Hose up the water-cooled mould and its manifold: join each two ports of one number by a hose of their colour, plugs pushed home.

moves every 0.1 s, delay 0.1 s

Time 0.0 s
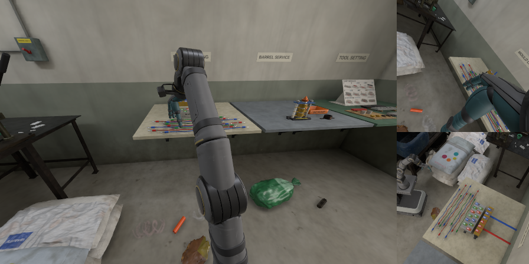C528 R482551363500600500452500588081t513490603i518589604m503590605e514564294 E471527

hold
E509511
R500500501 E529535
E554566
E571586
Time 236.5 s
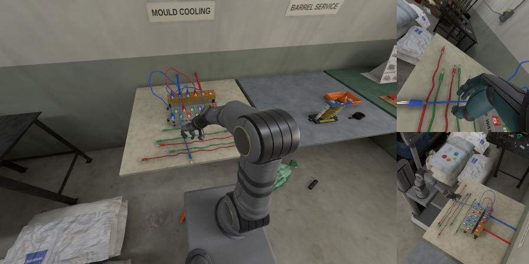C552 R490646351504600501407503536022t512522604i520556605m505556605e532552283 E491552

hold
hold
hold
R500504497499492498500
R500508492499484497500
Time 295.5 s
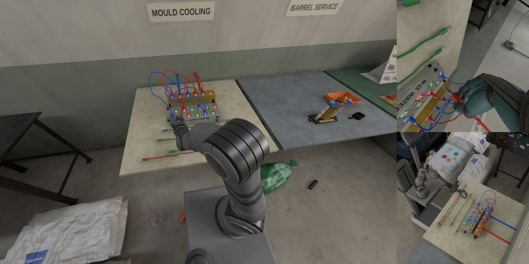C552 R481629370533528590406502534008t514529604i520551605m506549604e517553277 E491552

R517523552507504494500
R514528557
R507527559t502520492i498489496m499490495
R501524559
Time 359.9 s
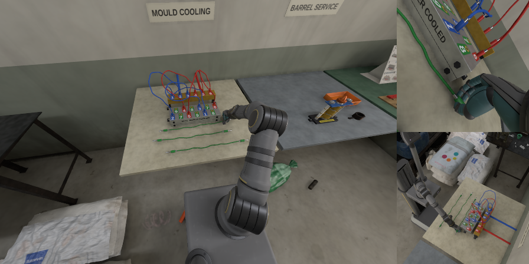C552 R551669405515598510469495595009t512530602i520552604m505552603e554576314 E491552

Rt502516494i499490497m500493497
R500506500t503517494m500492497
Ri498489497
R500504499t503518493m499491497
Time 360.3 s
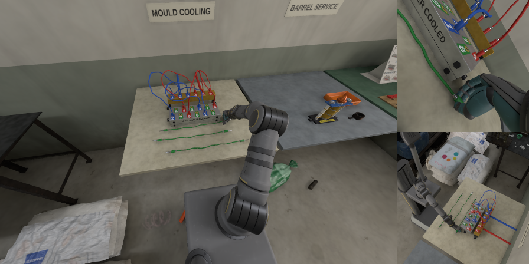C552 R552669405515598510469495595008t513530603i520551604m506551603e554576314 E491552

R498497499
R496487498
R493473498
R490464498t501512496i500492497m500495498
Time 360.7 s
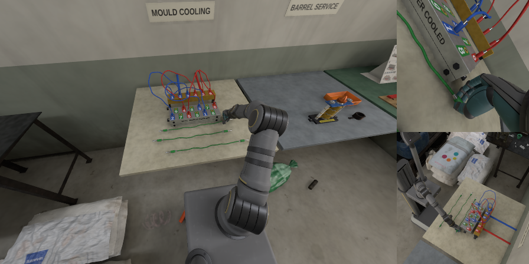C552 R551667404515598509469496595008t513530603i519551605m505550604e553575313 E491552

R493471499t501511496
R495485500
Rt502512496i499493498
hold
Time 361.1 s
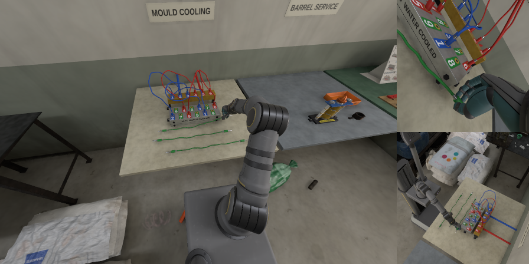C552 R549658404515598509469496595009t512529603i520550605m505550604e550570310 E491552

hold
Rt502514495i498492497m500494497
R497498499501501501500
R488491490503505504500
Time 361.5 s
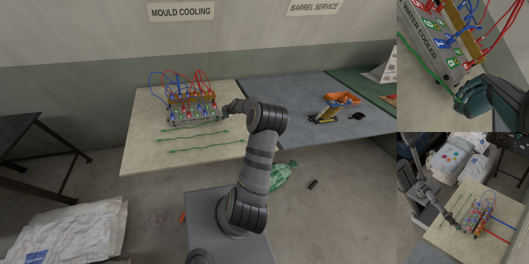C552 R549658404515598509469496595009t512529603i520550605m505550604e549570310 E491552

R477483481505510507500
R469478474507514511500
R467477474508516513500
R469479476508516514500
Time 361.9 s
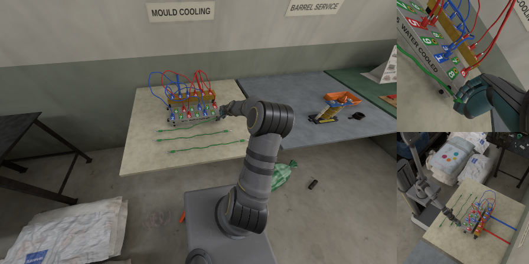C552 R541653397507599515481487597009t512529603i520550605m505550604e547564304 E491552

R471482479508516515500
R472485483508515516500
R474487485509514517500
R475490488509513517500
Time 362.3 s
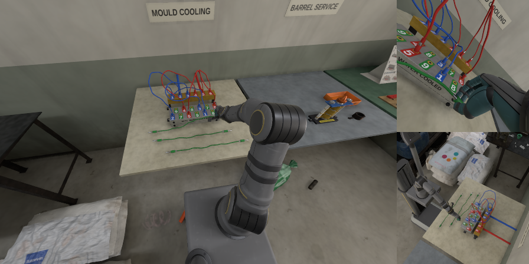C552 R530646390493597525503476597009t512529603i520550605m505550604e545557295 E491552

R476492490509512518500
R477493493508511518500
R478494494508511519500
R479496496508510519500
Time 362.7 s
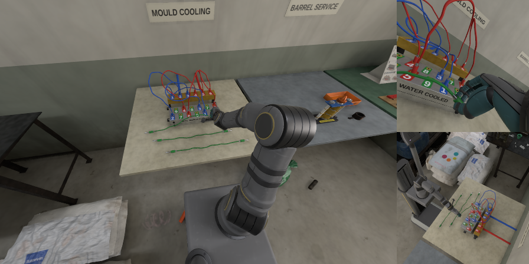C552 R522643387478590537523468592009t512529603i520550605m505550604e546556292 E491552

R479498496508510520500e509505506
R480498498507510520500e511507509
R480498499507509520500e511509511
R482499500507508520500e510510514
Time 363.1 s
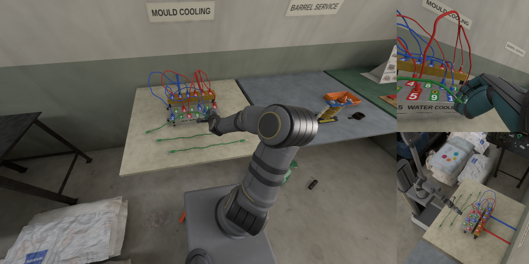C552 R514641386463579548542468585009t512529603i520550605m505550604e549557293 E491552

R483500501508508521500
R483500502508507521500
R483501502508507521500
R484501503508506521500
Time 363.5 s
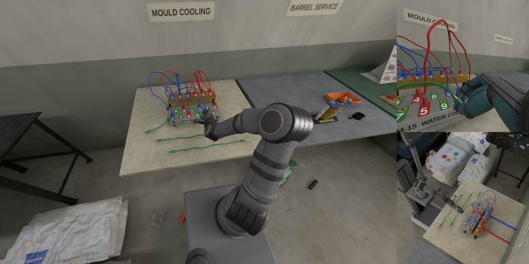C552 R508641386450564559557472578009t512529603i520550605m505550604e552561298 E491552

R485501504507506522500
R486501505507506522500
R485501507508506522500
R485502509508506521500
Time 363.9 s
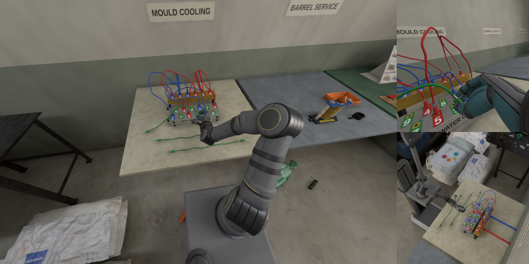C552 R503640388441544568568482571009t512529603i520550605m505550604e555567306 E491552

R484503513508505521500
R483503524507505520500
R483505535506504517500
R484506549504503511500
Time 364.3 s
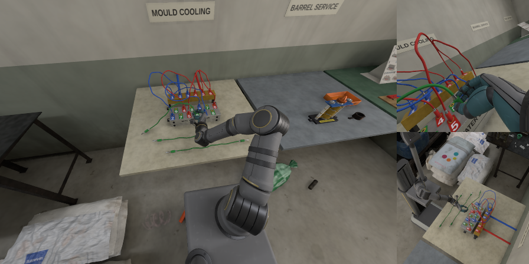C552 R497640394438522575576494565009t512529603i520550605m505550604e556578314 E491552

R487507556t503516495i499491497
R490508553t503518493m499492497
R492508542t503520492i498489496
R495506526t504521491m499490496
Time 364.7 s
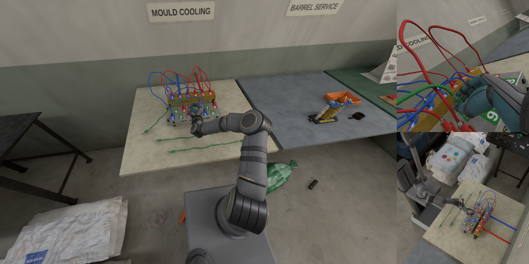C552 R493642411438515577577498563008t512529604i520550605m505551604e551589322 E491552

R497503514i498489496
Rt504518493i498490496m500491496
Rt503514495i499492497m500493497
hold
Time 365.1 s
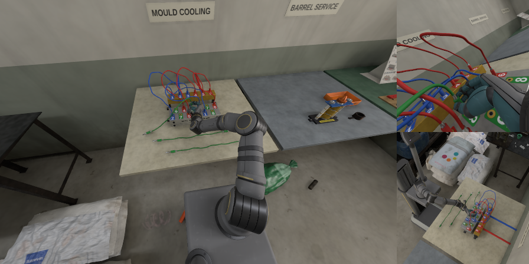C552 R492643416438516577577497563008t512529604i520550605m505550604e549592324 E491552

hold
hold
hold
R500500505499500500500e502502500
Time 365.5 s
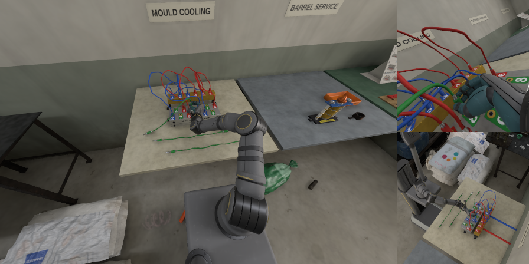C552 R492643416438516577577497563008t512529604i520550605m505550604e549592324 E491552

R500500510498500500500e501504501
R500500513
R500501514497500500500
R500501514497500501500
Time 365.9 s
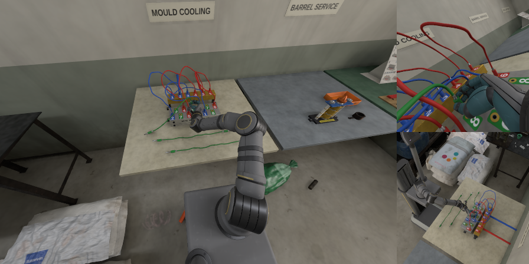C552 R492643419438517576577498563008t512529604i520550605m505550604e549593324 E491552

R500501514
R500502510
R500503506499500500500
R499505502t504515495
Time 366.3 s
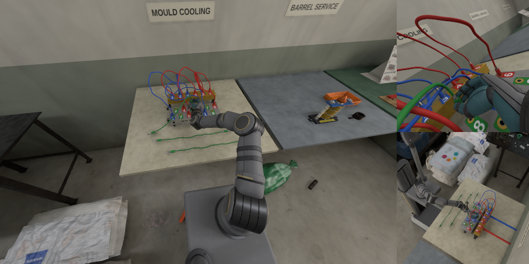C552 R492644423437518576577500564008t512529604i520550605m505550604e548594325 E491552

R499506501
R499507501
R499506501
hold
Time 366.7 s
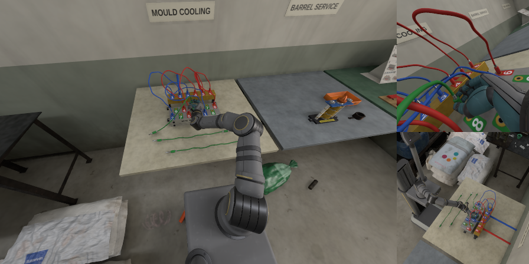C552 R492645423438519576577501563008t513529604i521550605m505550604e548596325 E491552

R499503500t503516494i498491497
Rt503519493i497490497m500493497
Rt503521491i497489496m500491496
R499503501t503521491i497488495
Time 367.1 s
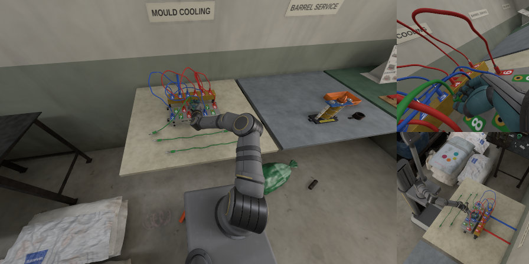C552 R492646423438518576577500563008t514530604i520550605m505550604e548596326 E491552

Ri498487495
R499502501
R499500501
R499496501
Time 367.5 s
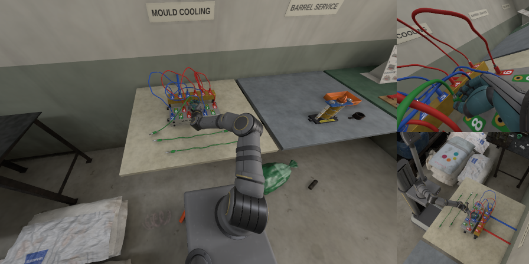C552 R492646423438518576577500563007t514530604i521550605m505550604e548596326 E491552

R499493501
R499491499t502517493i497489496m500493497
R499494492t502514495i498491497m500494498
R500497485m500494497
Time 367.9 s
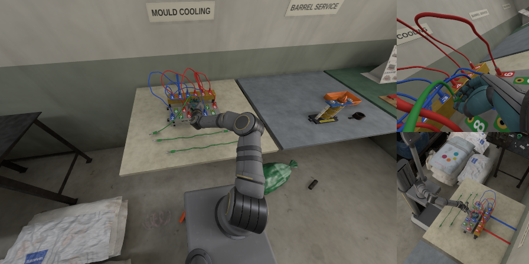C552 R492643422437519576577501564007t513530604i520550605m505550604e548594325 E491552

R500499482500501500500
R500500484
R499501490
hold
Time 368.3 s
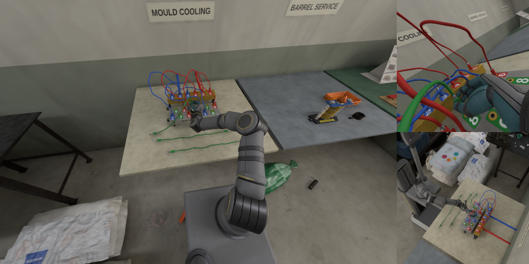C552 R492643417438519576578501563008t513529604i520550605m506549604e549591324 E491552

hold
hold
hold
hold
R500501507498500499500
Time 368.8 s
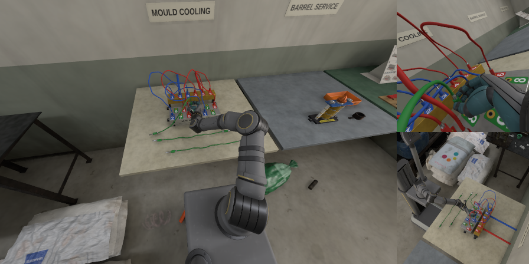C552 R492643416438519576578501563008t513529604i520550605m506549604e550591323 E491552

R500501514496500499500
R500502519495500498500
R499502519495500499500
R499503513497500499500
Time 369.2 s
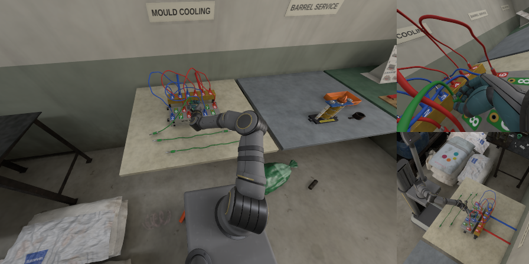C552 R492643419438522576578502563008t513529604i520550605m506549604e549591324 E491552

R499504507
R500505503
R500506501
R500506501
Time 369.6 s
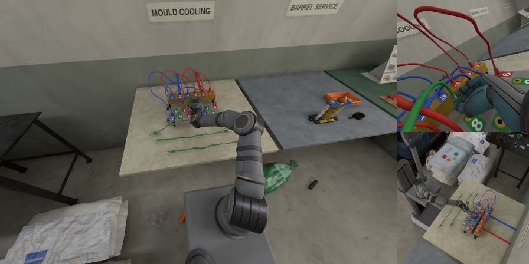C552 R492645423438524575578503563008t513529604i520550605m506549604e547593324 E491552

R499506500
R499505501t503516494
Rt502518493i497490496m499493497
Rt502521491i497488495m499492496
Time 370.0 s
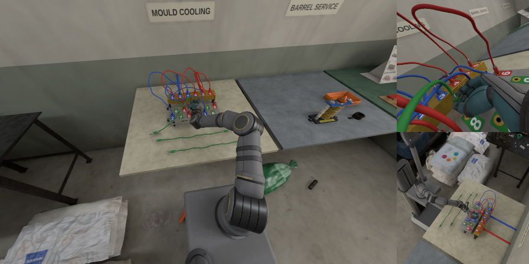C552 R492646423439524575578503563008t514529604i521550605m506550604e547594325 E491552

Rt502522490m499491496
hold
Rt502521491
R499501501
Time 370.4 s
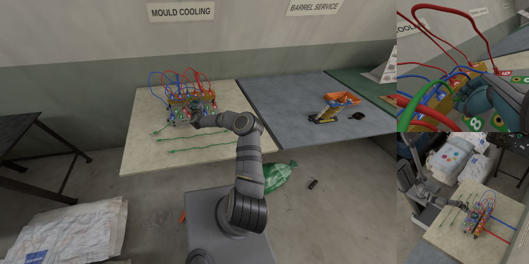C552 R492646423439524575578502563007t514530604i520550605m506550604e547594325 E491552

R499498501
R499495501
R499492500
R499493493
